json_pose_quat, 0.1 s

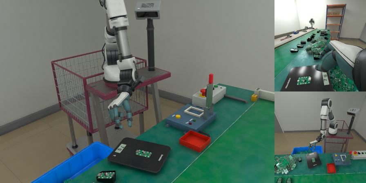R 748 -396 138, 59 -14 -79, 6 -97 22, 15, tips 15 25 125, 15 68 126, 6 43 75, -10 40 66. Camera 1459 -878 646, -73 56 -40, 63 78 -5
{"arm": {"position": [0.748, -0.396, 0.138], "rotation": [0.096, 0.945, 0.062, 0.307], "gripper": 0.015, "thumb": [0.015, 0.025, 0.125], "index": [0.015, 0.068, 0.126], "middle": [0.006, 0.043, 0.075], "ring": [-0.010, 0.040, 0.066]}}

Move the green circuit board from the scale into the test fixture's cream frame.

{"arm": {"position": [0.770, -0.388, 0.112], "rotation": [0.041, 0.953, 0.121, 0.273], "index": [0.016, 0.068, 0.126]}}
